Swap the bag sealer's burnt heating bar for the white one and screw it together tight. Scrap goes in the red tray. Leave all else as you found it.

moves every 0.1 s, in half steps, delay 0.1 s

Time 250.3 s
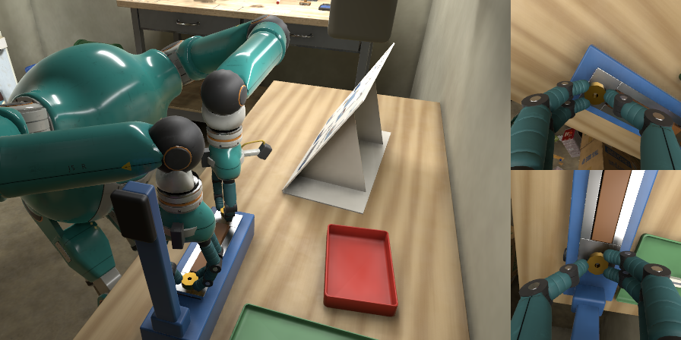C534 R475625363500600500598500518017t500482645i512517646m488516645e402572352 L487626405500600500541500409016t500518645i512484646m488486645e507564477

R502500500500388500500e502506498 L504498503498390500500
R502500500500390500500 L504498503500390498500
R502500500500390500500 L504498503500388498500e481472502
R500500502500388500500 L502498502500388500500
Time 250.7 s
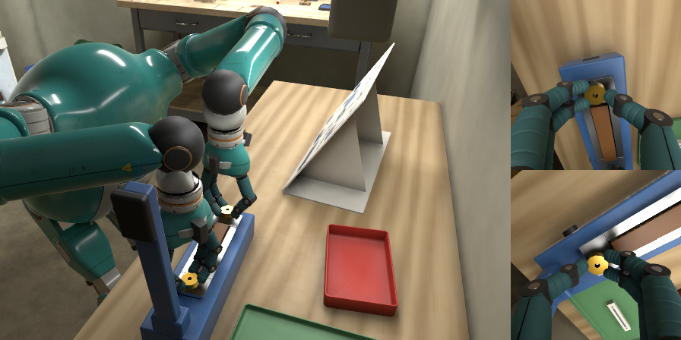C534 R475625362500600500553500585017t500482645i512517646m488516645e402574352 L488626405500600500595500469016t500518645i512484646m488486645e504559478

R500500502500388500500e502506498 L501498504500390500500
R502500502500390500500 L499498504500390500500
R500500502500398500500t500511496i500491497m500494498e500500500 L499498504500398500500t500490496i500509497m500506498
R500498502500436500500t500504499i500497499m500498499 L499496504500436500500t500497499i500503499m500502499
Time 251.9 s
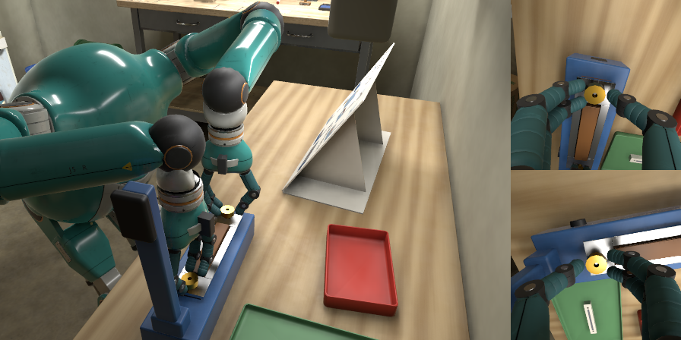C534 R475625363500600500557500582028t500477645i512522647m488521646e402573352 L488625405500600500594500465025t500522645i512479646m488481646e505560478

R500500502500612500500t500499500i500501500m500502501 L500500500500610500500t500501500
R500500502500610502500m500501500e501488504 L500502500502610500500t500501500m500497501
R500500500500610502500 L500500500502610500500t500501500i500499500
R500500500500610500500 L498500500500610500500
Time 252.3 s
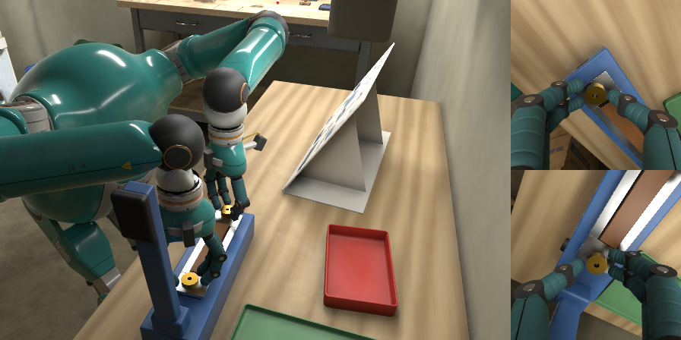C534 R475624363500600500599500513030t500476645i512523647m488523647e402571353 L488625405500600500536500407029t500523645i512477647m488478646e508565477

R500500500500610500500 L500500500500610500500
R500500500500610500500e499490504 L500500500500610500500
R500500502500612500500 L498500500500612500500
R502498502500612500500 L500500500502612500500e503512496
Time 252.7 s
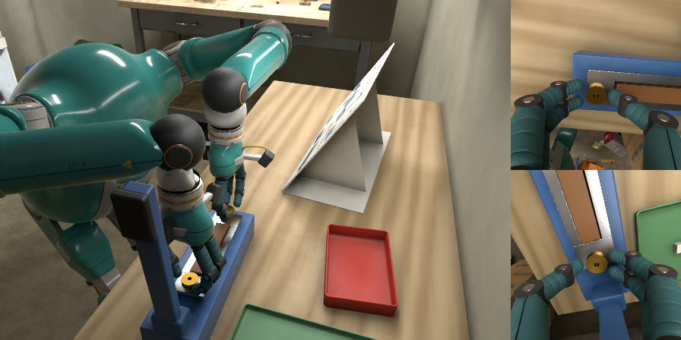C534 R475625363500600500576500435030t500476645i512523647m488523646e402570353 L488625405500600500455500411030t500524645i512477647m488477647e510569477

R502498500500610500500 L500500500502610500500
R500500500500610500500 L500502500500610500500
R500502500500610500500e499490504 L500502502500610500500
R502500500500610500500 L500500502502610502500
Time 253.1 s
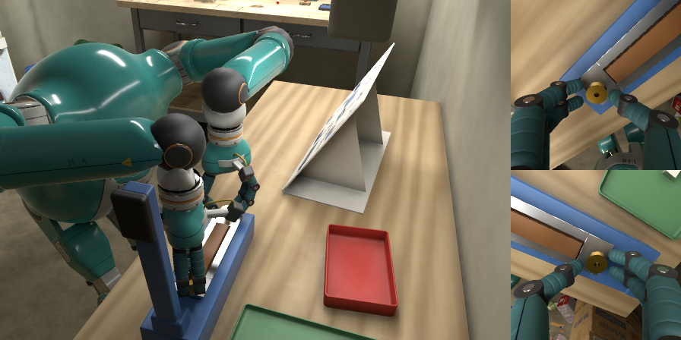C534 R475624363500600500513500401030t500476645i512523647m488523646e402569353 L488625405500600500407500464030t500524645i512477647m488477647e510572477

R502498500500612500500t500504500i500496500m500496500 L500500500502612500500t500497500i500504500m500504500
R500502498500612500500t500505500i500495500m500495500e501490504 L500502500500610500500t500496500i500505500m500505500
R500504498500602500500t500505500i500495500 L500504502500602500500i500505500m500505500
R500502500500562500500t500505500i500495500m500495500 L502502500500564500500t500496501i500505500m500505500
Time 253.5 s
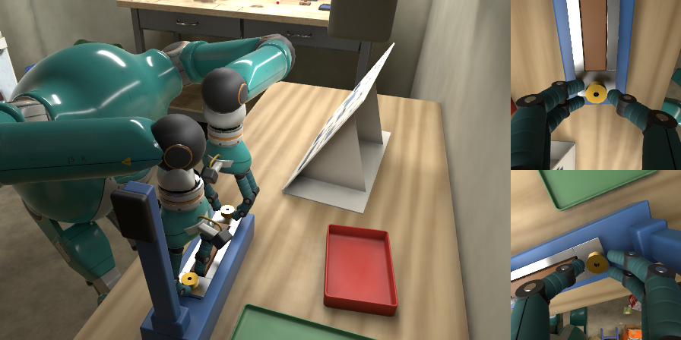C534 R476625363500600500428501431024t500479645i512520647m488520647e402566355 L487626405500600500416500554024t500522645i512480647m488480647e512576476

R500502500500522502500t500501500i500499500m500499500 Lt500499500i500501500m500501500
Rt500505498i500497499m500497499 L500502500500504500500t500494498i500505498m500504498
R500500500500500500500t500511495i500492497m500493497 L500502500t500489495i500508497m500507497
Rt500516494i500488496m500489496 Lt500494498i500505499m500504499
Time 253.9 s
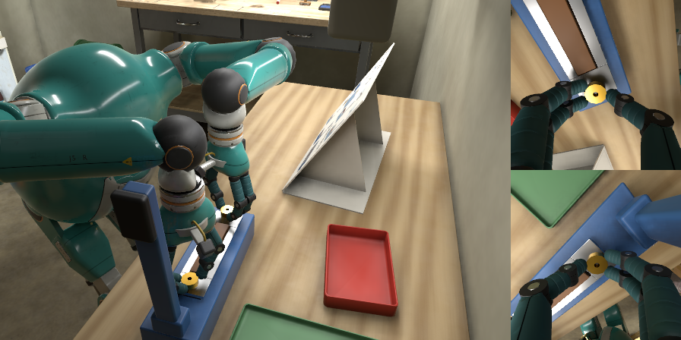C534 R476625363500600500416500446019t500481645i512518647m488517646e402566355 L488626405500600500428500569019t500519645i512482646m488484646e512577476

R500500500500492500500t500510496i500493497m500494498 L500500500500492500500t500493498i500506498m500503499
R498500500500454500500i500492497m500494498 L500500498500452500500t500492497i500507498m500504499e496486501
R498500500500412500500 L500500498500412500500m500505498
R498500500500394500500e498504498 L500498498500394500500t500490496i500508497m500505498
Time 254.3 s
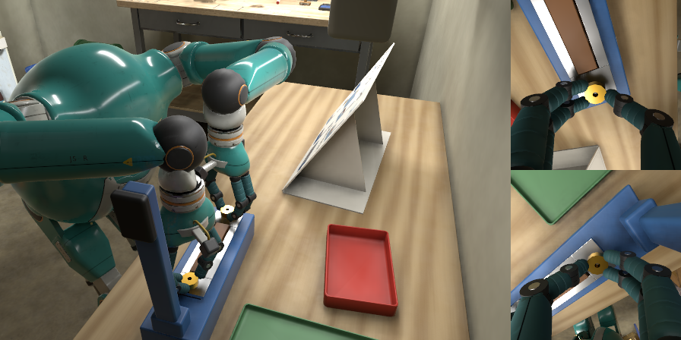C534 R476625363500600500432500427017t500482645i512517646m488516646e402567354 L488626405500600500413500549018t500519645i512483646m488485645e511575476

R498500500500390500500t500512496i500491497m500493498 L500500498500388500500t500488496i500509497m500506498
R498500500500390500500t500513495i500490497m500492498 L500500498498388500500t500486495m500507498
R498500500500390500500t500515494i500489496m500491497 L501498496498388498500i500510496
R500500498500388500500e498506498 L503498496500388498500m500507497
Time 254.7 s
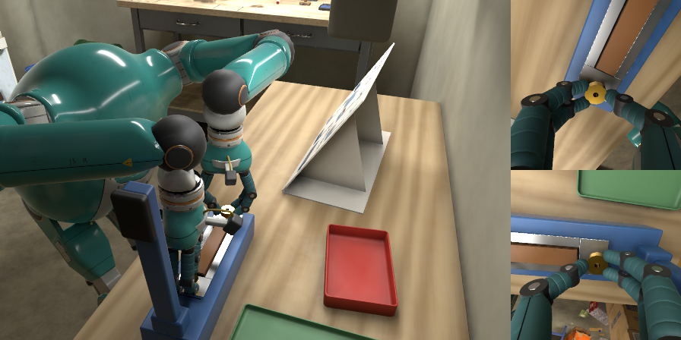C534 R475625363500600500497500400016t500483645i512517646m488516646e402568354 L487626405500600500402500479017t500519645i512484646m488486645e511572477

R500500498500388500500i500488496m500490496 L503500496498388500500
R500500498500390500500 L505500497498388500500
R500500498502390500500e498506498 L504498499498388500500e493476505
R500500498502390500500 L504498499500388498500
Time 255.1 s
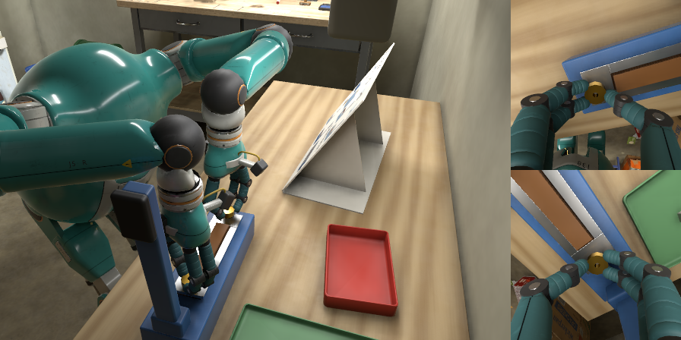C534 R475625363500600500579500439016t500483645i512517646m488515646e402570353 L487626405500600500459500409017t500518645i512483646m488486645e509568477

R500500498500390500500 L506498499500388500500
R500500498500388500500e500506498 L506498499500388500500
R500500500500388500500 L506498501500388498500
R502500500500390500500 L506498501500388498500
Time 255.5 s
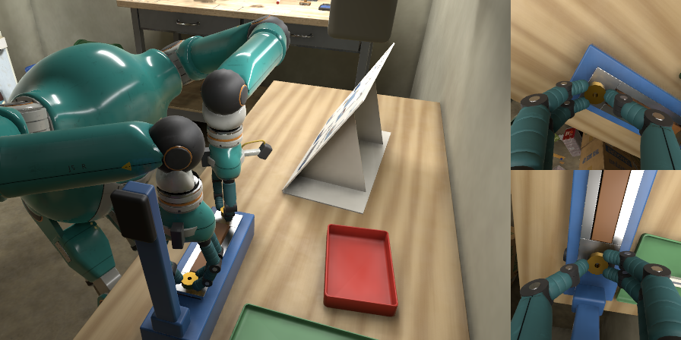C534 R475625363500600500598500518016t500483645i512517646m488515646e402572352 L487626405500600500540500408017t500518645i512483646m488485645e507564477

R502500500500388500500e500504498 L505498503498388498500e489474506
R502500500500388500500 L504498503498388500500
R500500500500388500500 L503498505500388500500
R502500500500390500500 L503498505500388500500
